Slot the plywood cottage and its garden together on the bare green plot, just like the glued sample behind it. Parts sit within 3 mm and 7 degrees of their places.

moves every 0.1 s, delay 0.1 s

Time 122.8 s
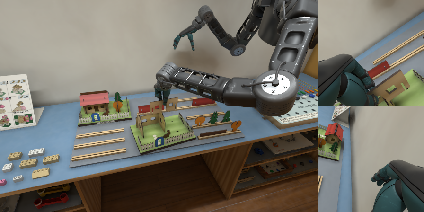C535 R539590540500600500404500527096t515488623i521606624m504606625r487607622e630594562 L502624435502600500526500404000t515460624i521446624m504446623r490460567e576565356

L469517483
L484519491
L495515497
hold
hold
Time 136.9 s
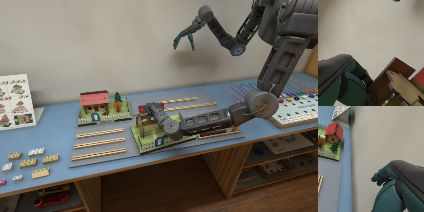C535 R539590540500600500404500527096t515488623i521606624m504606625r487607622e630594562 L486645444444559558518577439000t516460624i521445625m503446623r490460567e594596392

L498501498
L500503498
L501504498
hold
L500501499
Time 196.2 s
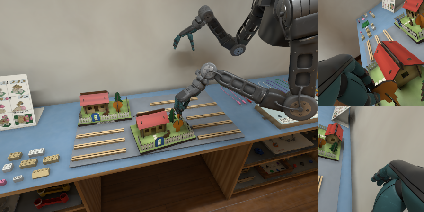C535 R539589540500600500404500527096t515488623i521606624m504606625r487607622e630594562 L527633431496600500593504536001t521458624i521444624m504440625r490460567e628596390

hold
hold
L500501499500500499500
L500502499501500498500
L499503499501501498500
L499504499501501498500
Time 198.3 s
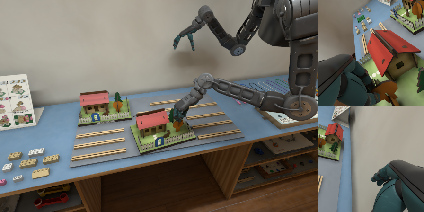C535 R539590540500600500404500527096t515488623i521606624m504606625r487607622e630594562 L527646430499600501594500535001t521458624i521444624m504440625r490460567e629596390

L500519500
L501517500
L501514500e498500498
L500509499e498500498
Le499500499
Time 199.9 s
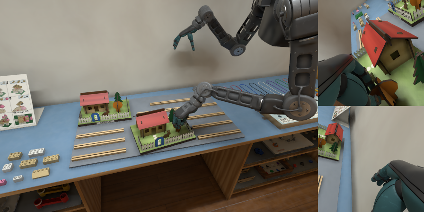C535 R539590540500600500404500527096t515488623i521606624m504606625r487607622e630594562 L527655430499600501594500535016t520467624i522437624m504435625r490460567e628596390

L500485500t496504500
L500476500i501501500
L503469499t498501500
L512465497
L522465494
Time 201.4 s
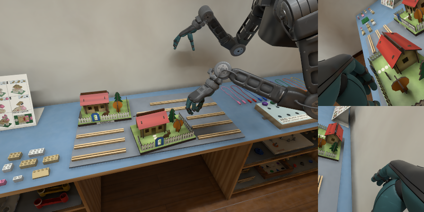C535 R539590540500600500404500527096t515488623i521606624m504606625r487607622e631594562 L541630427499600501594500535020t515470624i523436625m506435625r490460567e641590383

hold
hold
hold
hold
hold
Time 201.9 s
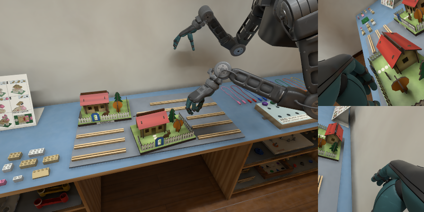C535 R539590540500600500404500527096t515488623i521606624m504606625r487607622e631594562 L541630427499600501594500535020t515470624i523436625m506435625r490460567e641590383

done
